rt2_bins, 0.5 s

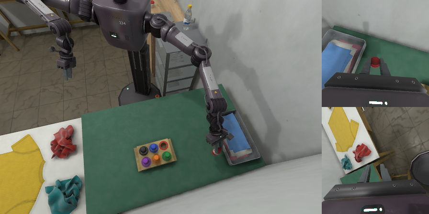R 433 -243 207, 49 -9 -87, -87 -11 -48, 28. L 588 727 118, 43 42 -80, 69 -72 -1, 24. Base. Camera 875 441 996, -45 -10 -89, -27 96 3

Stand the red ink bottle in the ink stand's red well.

0 128 128 128 128 128 128 189 129 46 135 127 129 104 205 128 128 128
